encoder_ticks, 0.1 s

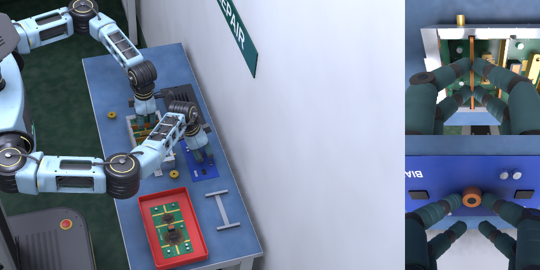R joints 87 21 -97 72 75 -69 -36, 623 -93 823, 33 1 -94, -2 100 1, 19, tips 18 -18 130, 19 17 130, -19 15 129, -19 -15 129. L joints 89 25 -93 94 -91 86 -20, 465 49 848, 0 0 -100, 0 -100 0, 0, tips 19 6 131, 19 -7 131, -19 -7 131, -19 7 130. Torso joints 606. Base. Camera 253 -1244 2349, 19 61 -77, 96 -26 3
3041,2291,940,2866,2898,1264,1636,19,18,-18,130,19,17,130,-19,15,129,-19,-15,129,3064,2328,985,3123,1012,3029,1818,0,19,6,131,19,-7,131,-19,-7,131,-19,7,130,606,0,0,2048

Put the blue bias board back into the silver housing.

3040,2291,941,2864,2899,1266,1628,26,18,-21,131,19,21,131,-19,20,131,-19,-20,131,3056,2327,979,3120,1004,3020,1817,0,19,-8,123,19,17,117,-19,15,117,-19,-15,117,606,0,0,2048
